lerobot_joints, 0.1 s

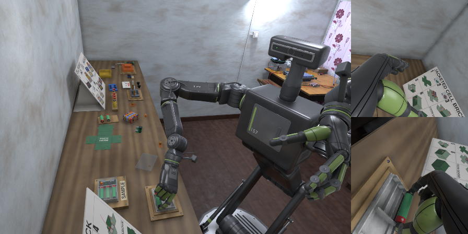R joints 92 40 -113 108 -139 34 -163, 532 -93 42, 48 -16 -86, 33 94 1, 41, tips 15 8 124, 15 83 126, 6 45 63, -10 43 56, -22 42 51. L joints 130 61 -82 121 67 -97 144, 475 260 475, 79 -39 -48, -39 -91 10, 96, tips 15 12 123, 21 -106 124, 4 -106 125, -13 -107 122, -28 -104 102. Torso joints 387. Base. Camera 871 390 755, -53 -68 -51, -81 57 8
{"right_j1.pos": 92.0, "right_j2.pos": 40.2, "right_j3.pos": -113.3, "right_j4.pos": 107.7, "right_j5.pos": -138.5, "right_j6.pos": 33.8, "right_j7.pos": -163.5, "right_grip.pos": 42, "right_thumb_x.pos": 14.8, "right_thumb_y.pos": 8.0, "right_thumb_z.pos": 124.3, "right_index_x.pos": 15.1, "right_index_y.pos": 82.6, "right_index_z.pos": 125.5, "right_middle_x.pos": 6.3, "right_middle_y.pos": 44.7, "right_middle_z.pos": 62.7, "right_ring_x.pos": -9.9, "right_ring_y.pos": 43.2, "right_ring_z.pos": 56.1, "right_little_x.pos": -22.2, "right_little_y.pos": 42.0, "right_little_z.pos": 50.8, "left_j1.pos": 129.9, "left_j2.pos": 60.5, "left_j3.pos": -82.4, "left_j4.pos": 121.1, "left_j5.pos": 66.8, "left_j6.pos": -97.1, "left_j7.pos": 144.1, "left_grip.pos": 100, "left_thumb_x.pos": 15.0, "left_thumb_y.pos": 12.0, "left_thumb_z.pos": 123.1, "left_index_x.pos": 21.1, "left_index_y.pos": -105.7, "left_index_z.pos": 124.2, "left_middle_x.pos": 4.0, "left_middle_y.pos": -106.2, "left_middle_z.pos": 125.3, "left_ring_x.pos": -12.6, "left_ring_y.pos": -106.9, "left_ring_z.pos": 121.6, "left_little_x.pos": -28.2, "left_little_y.pos": -104.4, "left_little_z.pos": 102.2, "t1.pos": 386.7, "forward.pos": 0.0, "left.pos": 0.0, "turn_left.pos": 0.0}

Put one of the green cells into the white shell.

{"right_j1.pos": 91.9, "right_j2.pos": 40.2, "right_j3.pos": -113.3, "right_j4.pos": 107.7, "right_j5.pos": -138.5, "right_j6.pos": 33.9, "right_j7.pos": -163.5, "right_grip.pos": 26, "right_thumb_x.pos": 14.6, "right_thumb_y.pos": 20.0, "right_thumb_z.pos": 124.3, "right_index_x.pos": 16.1, "right_index_y.pos": 70.6, "right_index_z.pos": 124.5, "right_middle_x.pos": 6.2, "right_middle_y.pos": 45.0, "right_middle_z.pos": 63.4, "right_ring_x.pos": -10.0, "right_ring_y.pos": 43.4, "right_ring_z.pos": 56.1, "right_little_x.pos": -21.8, "right_little_y.pos": 42.1, "right_little_z.pos": 50.8, "left_j1.pos": 129.8, "left_j2.pos": 60.5, "left_j3.pos": -82.4, "left_j4.pos": 121.1, "left_j5.pos": 66.8, "left_j6.pos": -97.1, "left_j7.pos": 144.0, "left_grip.pos": 100, "left_thumb_x.pos": 15.0, "left_thumb_y.pos": 12.0, "left_thumb_z.pos": 123.1, "left_index_x.pos": 21.1, "left_index_y.pos": -105.7, "left_index_z.pos": 124.2, "left_middle_x.pos": 4.0, "left_middle_y.pos": -106.2, "left_middle_z.pos": 125.3, "left_ring_x.pos": -12.6, "left_ring_y.pos": -106.9, "left_ring_z.pos": 121.6, "left_little_x.pos": -28.2, "left_little_y.pos": -104.4, "left_little_z.pos": 102.2, "t1.pos": 386.3, "forward.pos": 0.1, "left.pos": 0.1, "turn_left.pos": 0.0}
